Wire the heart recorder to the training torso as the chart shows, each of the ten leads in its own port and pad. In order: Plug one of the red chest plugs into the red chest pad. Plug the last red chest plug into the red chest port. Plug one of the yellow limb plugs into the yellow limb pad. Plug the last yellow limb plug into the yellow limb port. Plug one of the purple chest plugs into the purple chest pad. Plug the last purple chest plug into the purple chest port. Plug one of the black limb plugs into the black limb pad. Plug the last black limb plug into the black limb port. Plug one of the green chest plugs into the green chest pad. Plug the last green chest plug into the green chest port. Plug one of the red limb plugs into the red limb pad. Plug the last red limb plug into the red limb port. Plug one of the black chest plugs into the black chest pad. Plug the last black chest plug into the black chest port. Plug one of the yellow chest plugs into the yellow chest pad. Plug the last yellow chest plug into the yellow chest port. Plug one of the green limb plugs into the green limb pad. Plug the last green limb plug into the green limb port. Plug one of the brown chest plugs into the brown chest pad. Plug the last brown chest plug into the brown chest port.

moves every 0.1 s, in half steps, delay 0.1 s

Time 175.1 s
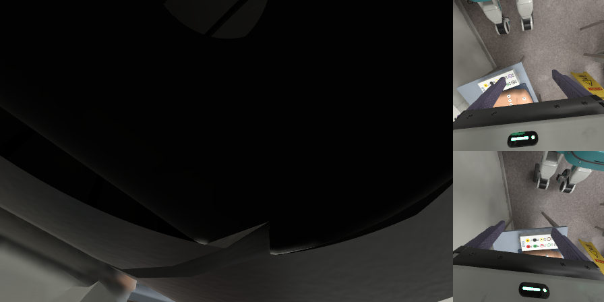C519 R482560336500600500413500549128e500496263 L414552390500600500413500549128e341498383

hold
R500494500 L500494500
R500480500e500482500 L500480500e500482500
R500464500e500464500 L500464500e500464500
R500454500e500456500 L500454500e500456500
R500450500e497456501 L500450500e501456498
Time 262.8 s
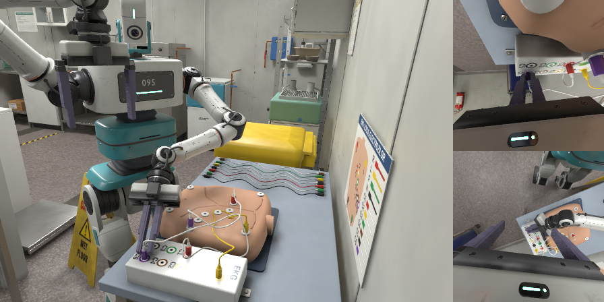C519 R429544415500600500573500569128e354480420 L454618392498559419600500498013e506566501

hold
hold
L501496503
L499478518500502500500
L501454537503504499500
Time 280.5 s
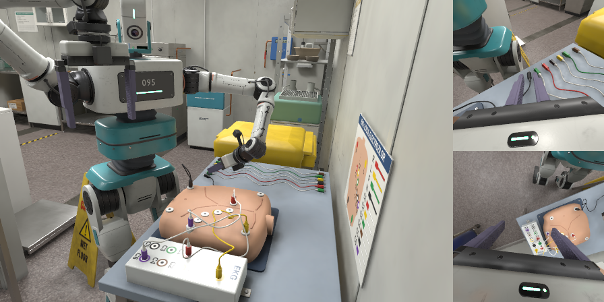C519 R429544415500600500573500569128e354480420 L485623533440558555567500574024e538540555

L474528523e497522510
L490532506e498516495
L500530500
L500522500
L500512500
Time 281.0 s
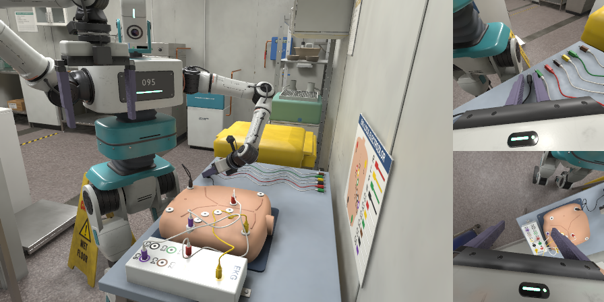C519 R429544415500600500573500569128e354480420 L480631537440558555567500574024e538545557

hold
hold
L500502500500498500476
hold
hold
hold
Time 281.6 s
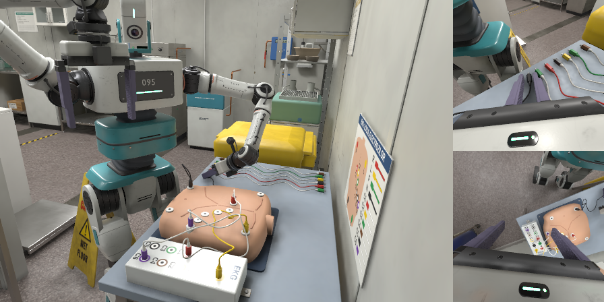C519 R429544415500600500573500569128e354480420 L480632537439557555567500575024e538546557

L502502501
hold
L502488501497504496500
L501462498491508491500
L500440491483512484500
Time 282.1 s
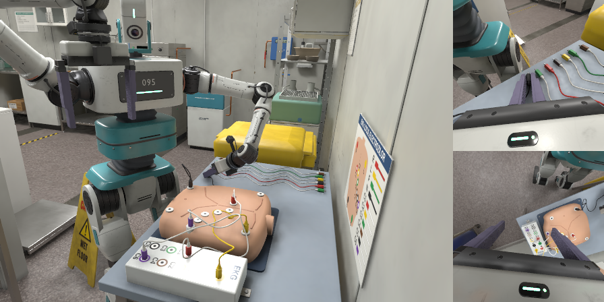C519 R429544415500600500573500569128e354480420 L480630537441559555568500573013e538545557

L500436487479516480500
L500436479477518479500
L501432469477518479500e501446498
L502428454476518481500e501442482
L502428437475518482500
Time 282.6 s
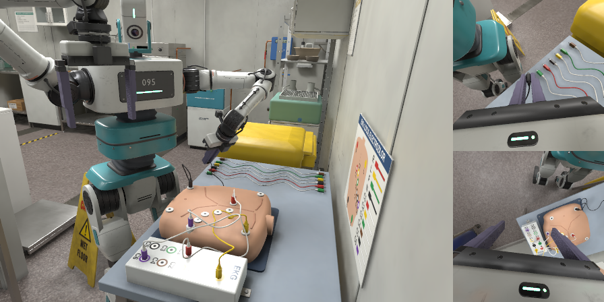C519 R429544415500600500573500569128e354480420 L481611531464580547579500562013e539532561

L501434421475516484500
L501442410475516484500
L504452400476516485500
L502460394475516487500
L502468390474516489500e481464438
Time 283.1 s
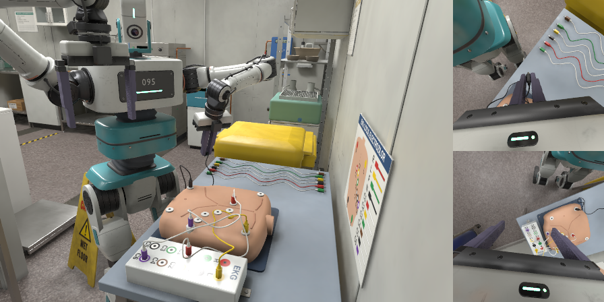C519 R429544415500600500573500569128e354480420 L482595507484594530588499548013e537518547

L503476388474514489500e479468441
L504480386476512489500e478476443
L505486385475514491500
L505490385475514491500
L504494386477512492500
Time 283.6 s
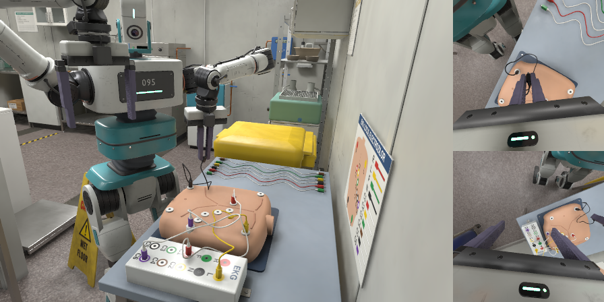C519 R429544415500600500573500569128e354480420 L483589475497599510593500536013e531511529

L505498385477512492500
L503500384476512494500e474500452
L503502384476512494500
L506502383476512494500
L507504386478512495500
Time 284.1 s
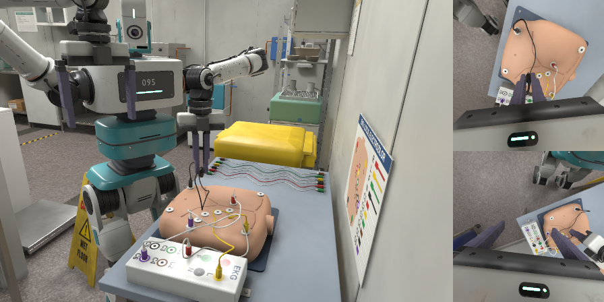C519 R429544415500600500573500569128e354480420 L483588447503600491597500526013e523511514

L507506386478510495500
L505508385480510496500
L505508385479510498500e465520456
L505510385477510497500
L507512386479510498500
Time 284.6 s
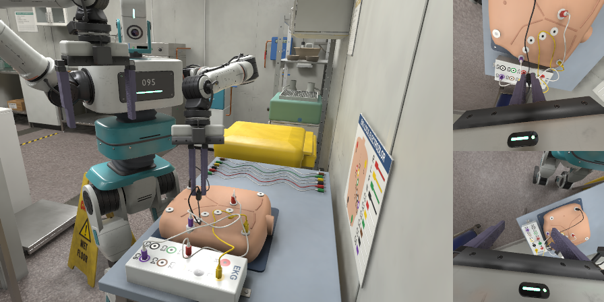C519 R429544415500600500573500569128e354480420 L484589415504596472599500515013e514517501

L507516386479510498500
L506522387479510498500
L505534394479510498500
L506550404480510499500
L507568436480508499500
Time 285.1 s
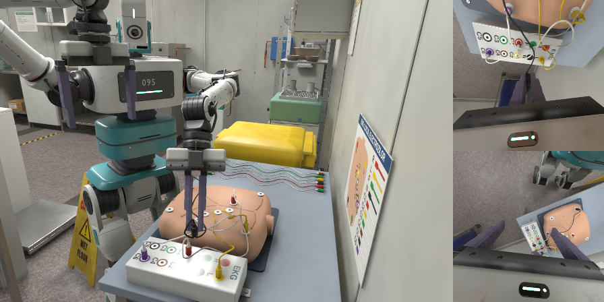C519 R429544415500600500573500569128e354480420 L485596381502589453600501504013e499529488

L509584482483508498500e518546512
L514574521487506500500
L516548543491504500500
L511522538
L504508518499502502500
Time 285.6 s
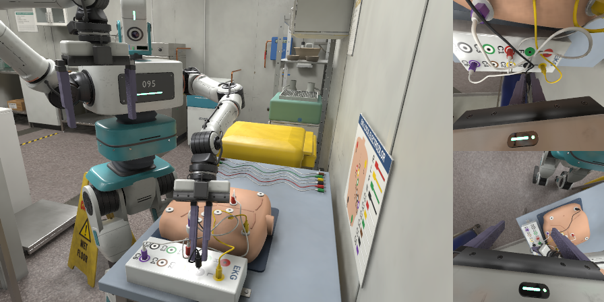C519 R429544415500600500573500569128e354481420 L488612382500582443600499499013e503539491

L500502504
hold
hold
L500510500
L499520502
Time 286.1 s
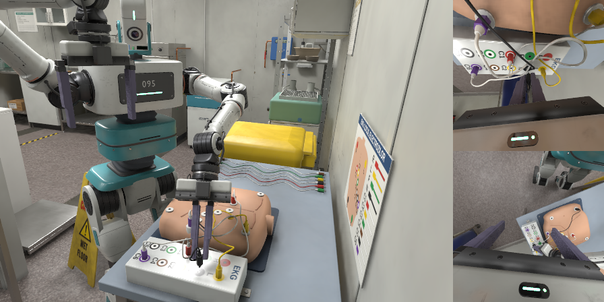C519 R429544415500600500573500569128e354481420 L488613383499582442600500498013e506539493

L500520500
L502514501
L502512501503500499500
L503516504
L504518505
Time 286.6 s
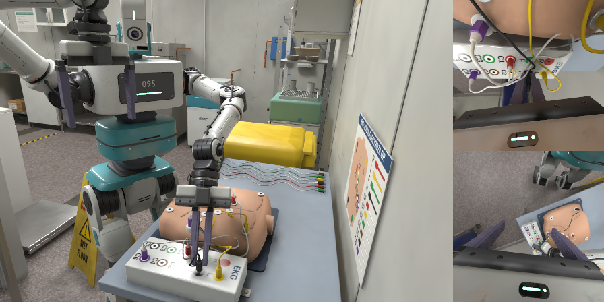C519 R429544415500600500573500569128e354481420 L488617383499582443600500498013e506542492

L506524506505498498500
L507530508508498498500
L508532511508498498500
L508530511
L507528508
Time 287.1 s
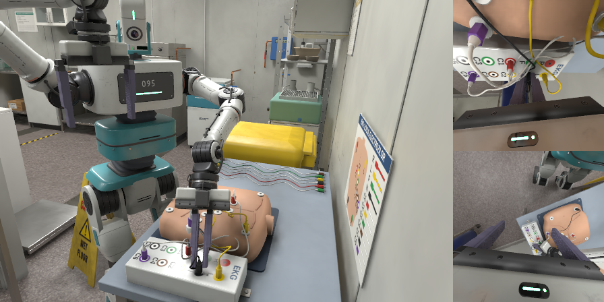C519 R428544415500600500573500569128e354481420 L488618383499582443600499498013e505543492

L504516505504500500500
L502504501500500500500
L500500500
hold
hold
